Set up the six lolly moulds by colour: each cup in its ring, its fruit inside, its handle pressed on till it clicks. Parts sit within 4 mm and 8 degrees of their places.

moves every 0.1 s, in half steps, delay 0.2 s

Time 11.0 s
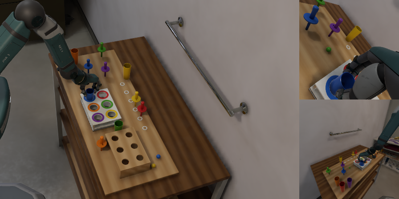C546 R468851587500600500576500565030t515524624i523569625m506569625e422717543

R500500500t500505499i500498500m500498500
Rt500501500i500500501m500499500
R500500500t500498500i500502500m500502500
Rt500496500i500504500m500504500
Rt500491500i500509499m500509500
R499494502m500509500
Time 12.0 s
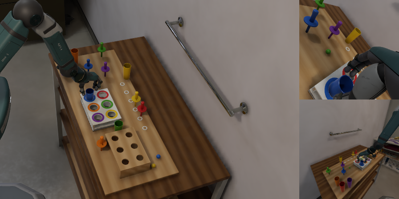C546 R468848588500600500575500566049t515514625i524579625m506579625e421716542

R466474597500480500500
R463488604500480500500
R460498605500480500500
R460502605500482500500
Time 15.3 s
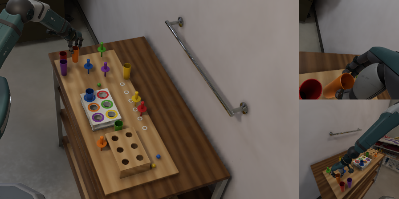C546 R444844654500600500543500590031t515523625i524568626m506570625e406731568

R536464407500514500500t501511498
R538468403497514501500
R538472403497516501500m500496499
R538474403500516500500
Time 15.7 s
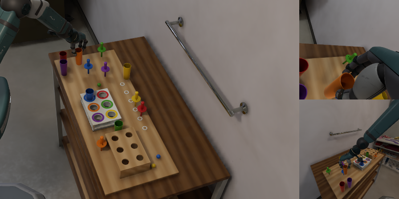C546 R450834636500600501552499586030t515524624i524568626m506569625e407718556

R538474403500518500500
R538472403497518501500
R538472403497518501500
R538474403498518499500
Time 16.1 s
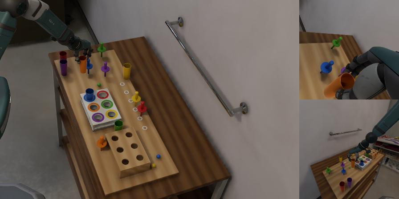C546 R458828616500600501562499579030t515523625i524568625m506569625e408709545

R541476402500520500500
R541482400500522500500
R540496399498522499500
R538514403498520499500
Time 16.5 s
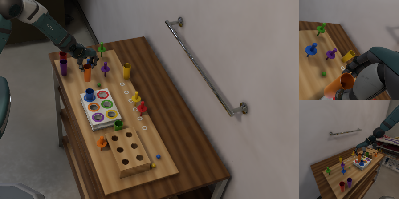C546 R465823596500600501572499570030t515523625i524568625m506569625e407702533

R532540420498518499500
R526564439499514502500
R517568464499508502500
R508556482
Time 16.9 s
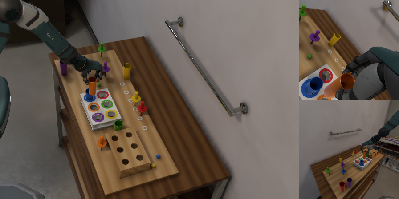C546 R472826577500600501581499558030t515523625i524568625m506569625e409701527

R503530493
R502510496501500498500
hold
R501500498500500500500
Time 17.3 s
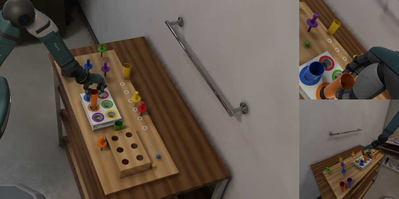C546 R474837572500600500584500555030t515523625i524568625m506569625e417707530

hold
hold
hold
R498516499504504502500
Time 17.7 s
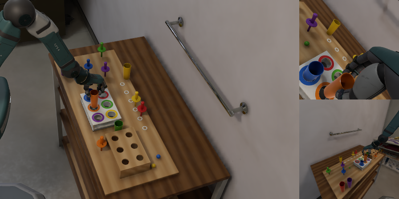C546 R475837572500600500584500555030t515523625i524568625m506569625e418707530

R498536499505508503500
R498554499
R500558500502502501500
R500548500
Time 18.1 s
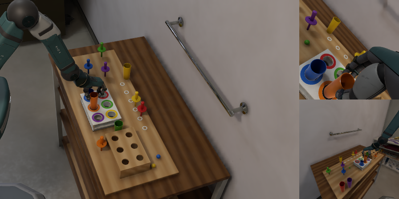C546 R474842572499600502585499552030t515523625i524568625m506569625e420709531

R500532500
R498516499
R500506500500500500500
hold
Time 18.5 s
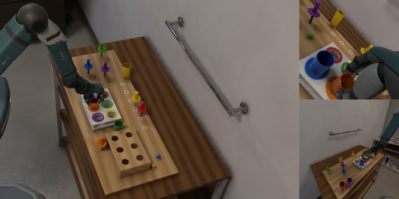C546 R474851572499600503586500552030t515523625i524568625m506569625e426716535

hold
R500500500t500509498i499495499m500497499
Rt500503500i500498500m500499500
R500500500t500499500i500501500m500501500
Rt500497500i500503500m500503500
Rt500495500i500505500m500505500
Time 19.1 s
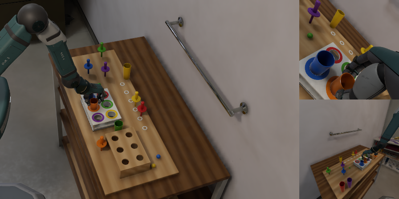C546 R474851572499600503586500552031t515523625i524568626m506569625e426716536

R500494500t500491499i500511499m500510500
R496474505500498500500t500494500i500509500m500507501
R491452516500496500500i500505500
R476442537500490500500
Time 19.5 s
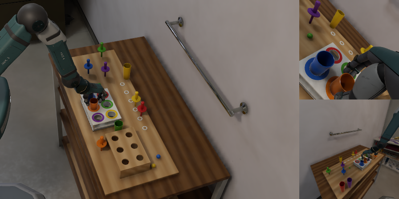C546 R474850572499600502586500552045t515516624i524576625m506576625e426716535

R463446560500482500500
R455462578498478499500
R451480588500476500500
R447494592500476500500
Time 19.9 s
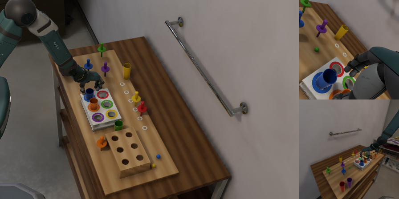C546 R469839581499600502580499560049t515514625i524579625m506579626e417709534

R446502594500476500500
R446504594500476500500
R445506591500478500500
R445506591500478500500
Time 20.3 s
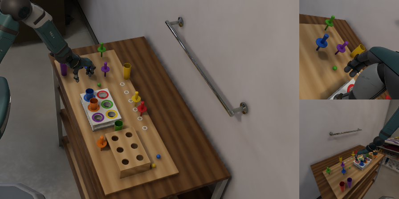C546 R458838600499600501569500573049t515514625i524579625m506579626e412709541

R445508591500478500500
R444508593500480500500
R445508591500480500500
R445506591501480498500
